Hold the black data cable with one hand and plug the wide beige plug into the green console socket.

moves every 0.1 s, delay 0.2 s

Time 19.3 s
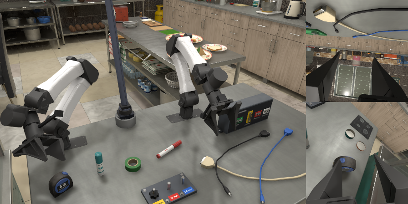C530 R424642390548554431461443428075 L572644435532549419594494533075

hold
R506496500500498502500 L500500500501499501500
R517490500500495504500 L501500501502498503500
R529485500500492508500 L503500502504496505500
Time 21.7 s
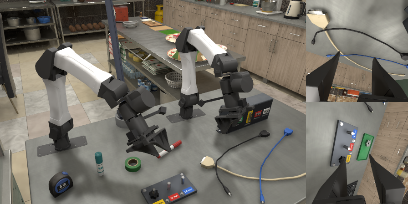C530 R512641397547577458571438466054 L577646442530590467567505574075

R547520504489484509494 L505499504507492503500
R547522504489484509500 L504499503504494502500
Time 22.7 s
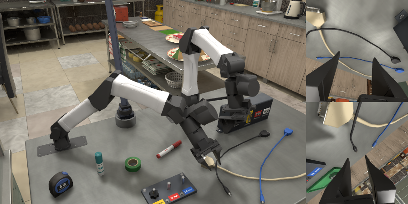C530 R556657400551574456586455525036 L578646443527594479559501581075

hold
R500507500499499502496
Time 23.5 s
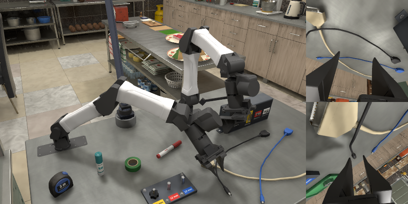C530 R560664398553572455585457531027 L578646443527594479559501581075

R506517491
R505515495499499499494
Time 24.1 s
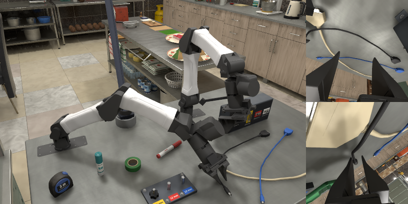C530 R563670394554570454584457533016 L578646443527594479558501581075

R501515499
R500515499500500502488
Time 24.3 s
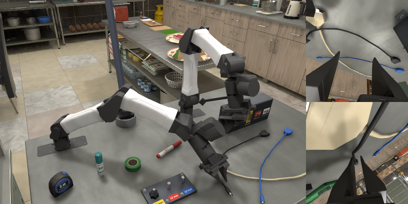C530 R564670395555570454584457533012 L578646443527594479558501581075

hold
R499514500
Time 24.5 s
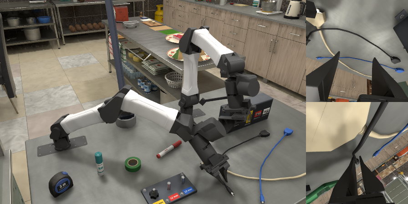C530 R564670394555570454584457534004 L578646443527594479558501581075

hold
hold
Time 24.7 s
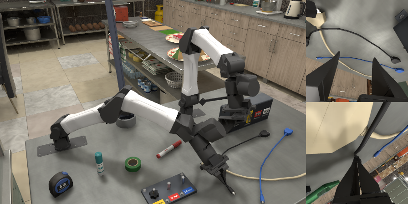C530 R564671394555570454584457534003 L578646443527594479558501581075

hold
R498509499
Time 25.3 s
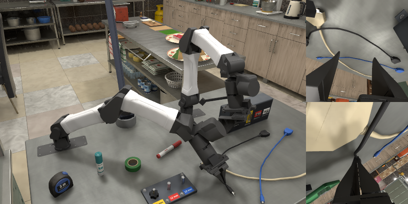C530 R563670394553571454584458533003 L578646443527594479558501581075

R501476491509499494500
R500481492512499493500
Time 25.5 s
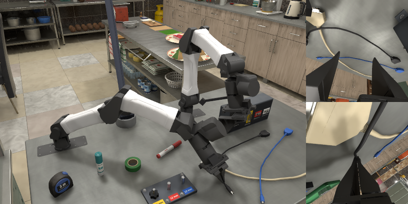C530 R562669394554573457584457533003 L578646443527594479558501581075

R500483493514499491500
R500486494517499490500
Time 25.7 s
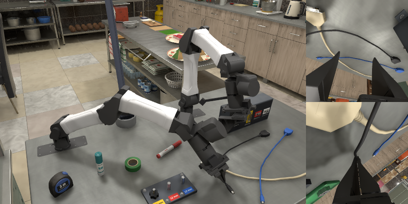C530 R562667393556574463583453530003 L578646443527594479558501581075

R500487495518498490500 L501500499502498500500
R501486495518498489500 L495503494503498502500
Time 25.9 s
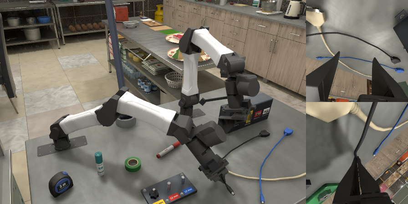C530 R562666392560575471580446526003 L578646443527594479558501581075

R500489495517498489500 L488508488505499505500
R499492495518498490500 L477512481507500509500
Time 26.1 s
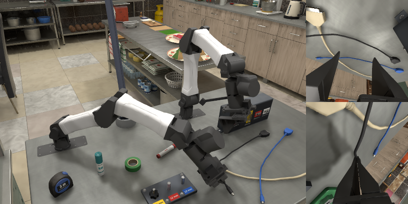C530 R562665391564575482577439520003 L578646443527594480558501582075

R499491495518498491500 L470515476509500512497
R500491494518498490500 L467517473510499513500
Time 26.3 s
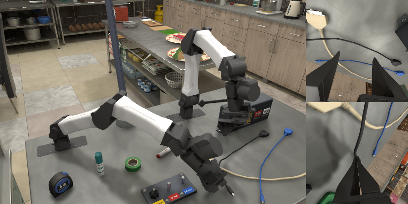C530 R561666391568572492573433513003 L575648441523596483558500582075

R500497493518498490500 L467518472509499513500
R499504493518498491500 L468519473508500512500
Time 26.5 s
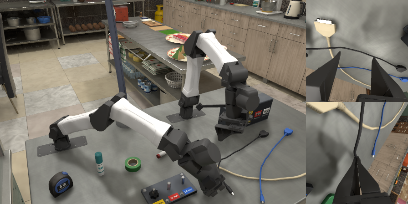C530 R561663391572569502569428506003 L569651436515598489558500582072

R498510495519498493500 L469521474508500511500
R497512496517498495500 L473521479506500509500
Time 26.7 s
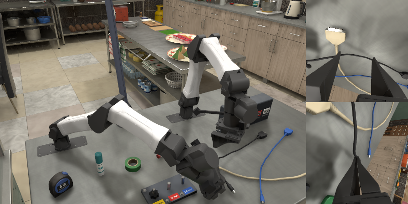C530 R561660389578562510563422499003 L563655431507600495557500582072

R498511496514498496500 L478518484505500506500
R500507497508499497500 L486511490
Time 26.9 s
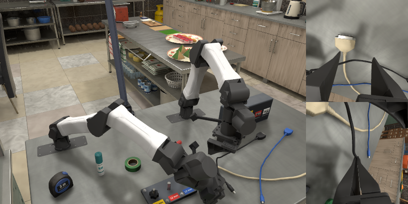C530 R561661389580557519559420491003 L558659426501600500558500582072

R501502497 L493505493501499502500
hold
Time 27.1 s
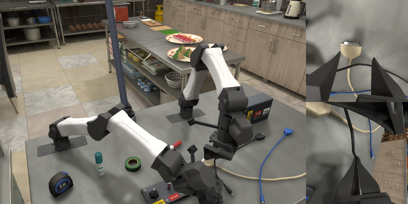C530 R560663389580554524559420485003 L555662424498600503558499582072

hold
hold
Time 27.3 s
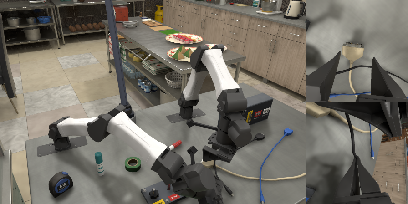C530 R560663388581553525558420484003 L554662423498600503557499582072

L500511495500496502500
L501520493499493502500
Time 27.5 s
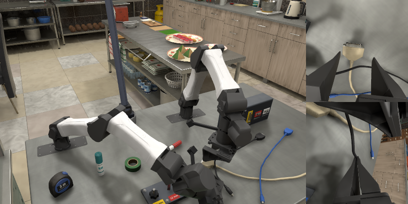C530 R560663388581553525558420484003 L554662423498600503558499582072

L500524494500494502500
L500523497500496502500
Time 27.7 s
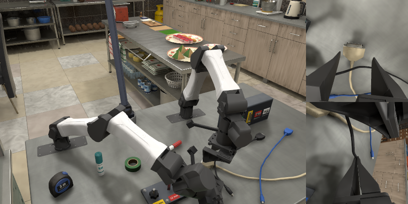C530 R560663388581553525558420484003 L554664422497600502556500583072

L501520498
L501517498
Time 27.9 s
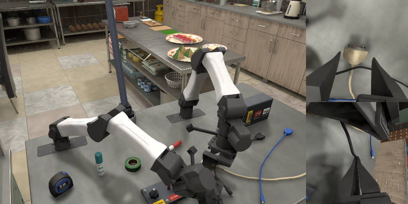C530 R560663388581553524558420484003 L554668422496600502553500585072

hold
hold
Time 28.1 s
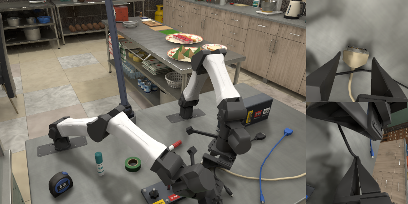C530 R560663388581553524558420484003 L554670421496600502553501585072

hold
L500507500
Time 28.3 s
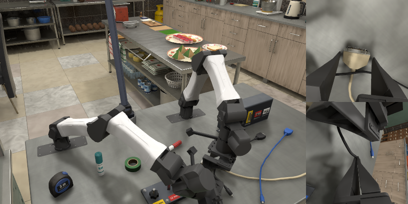C530 R560663388581553524558420484003 L554671421496600502553501585072

L500507500500498501460
L500507499500498501460
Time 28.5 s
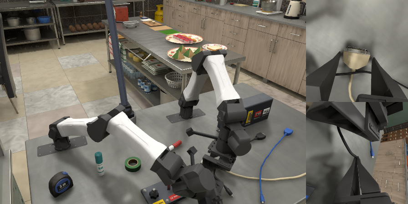C530 R560663388581553524558420484003 L554671421496600502553501585072

L500506499500498500460
L500506498500498500490
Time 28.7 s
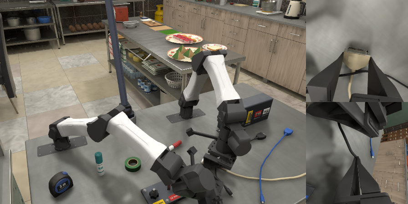C530 R560663388581553524558420484003 L554671422496600502553500585053

L502505499500498501490
L506499502500499501490
L512492506501501501500
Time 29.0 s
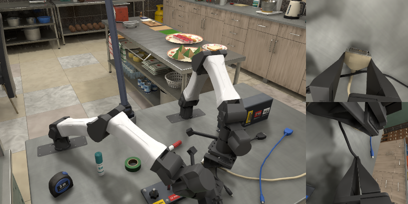C530 R560663388581553524558420484003 L554671422496600502553500585052

L521484512502503502500
L527477516503506503500
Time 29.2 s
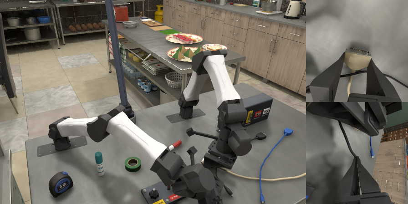C530 R560663388581553524558420484003 L555671422495600502553500585052

L532476520504509504500
L534480523505512505500
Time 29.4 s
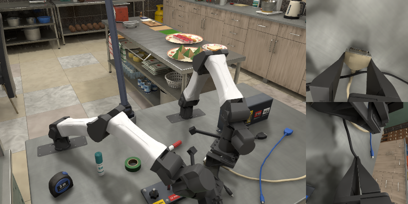C530 R560663388581553524558420484003 L558670424494600504554500584052

L536487526506514506500
L535494527508515506500
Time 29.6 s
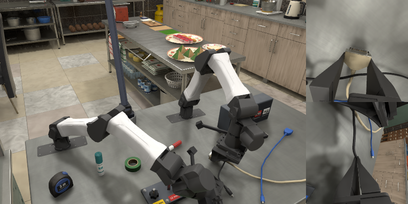C530 R560663388581553524558420484003 L563666427492599507559499581052

L534497526508515507500
L535496526508515507500
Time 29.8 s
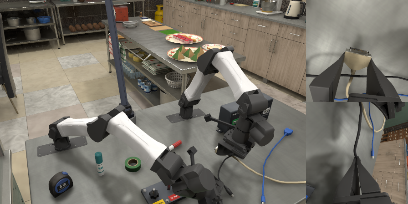C530 R560663388581553524558420484003 L570663432490599511567499574052

L536495527508515506500
L535496530508514505500
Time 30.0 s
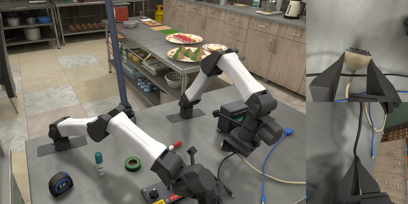C530 R560663388581553524558420484003 L576662437487598517574499567052

L532496531506511504500
L529496532505508503500
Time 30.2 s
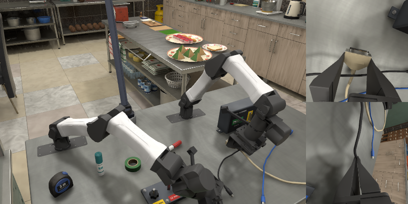C530 R560663388581553524558420484003 L583661442484596523581499559052

L524496530
L516498525
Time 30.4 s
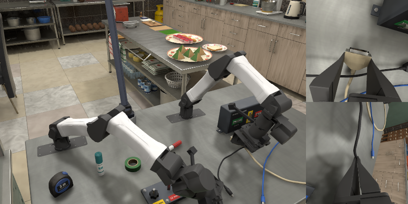C530 R560663388581553524558420484003 L589661447484595527585500552052

L508498518
hold
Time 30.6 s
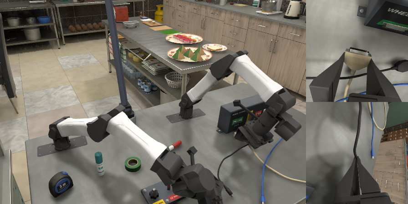C530 R560663388581553524558420484003 L594660452484594529587500550052

hold
L502495504
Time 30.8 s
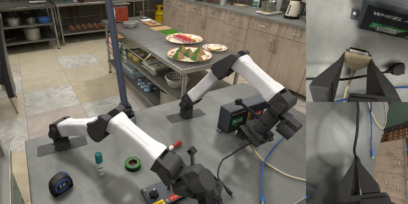C530 R560663388581553524558420484003 L595661455482593531587500550052

hold
L503495504499500498500
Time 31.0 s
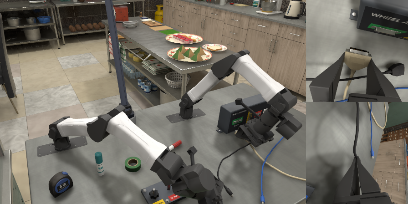C530 R560663388581553524558420484003 L595661456482593531587501550052

L505495506493500496500
L507494508487499493500
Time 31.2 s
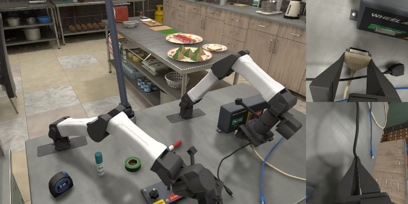C530 R560663388581553524558420484003 L595661456482593531587501550052

L509492510484498491500
L510491510484498490500
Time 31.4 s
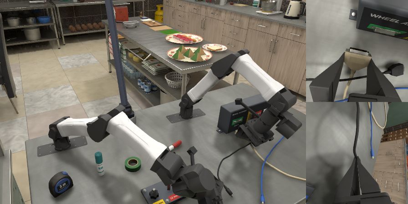C530 R560663388581553524558420484003 L596661456483594528587501550052

L509492512485498489500
L508493513486499490500
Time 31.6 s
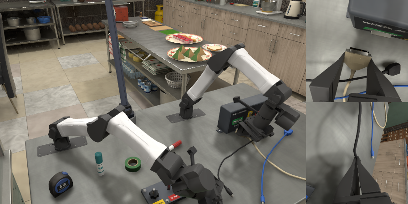C530 R560663388581553524558420484003 L597660458488598518586501551052

L506495515491499493500
L504497515
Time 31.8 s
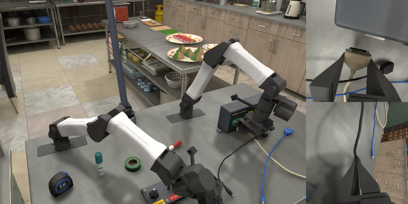C530 R560663388581553524558420484003 L599659460494599509586501552052

L502498510498500498500
hold
